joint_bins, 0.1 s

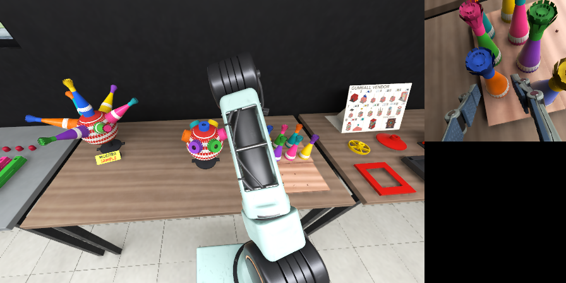R joints -15 48 -26 89 -24 46 105, 584 -185 80, 0 -59 -81, -100 1 -1, 58. Torso joints 341. Base. Camera 1 129 660, 70 -5 -71, -7 -100 0

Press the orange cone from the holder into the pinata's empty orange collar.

130 130 128 128 128 126 128 108 128 128 128 128
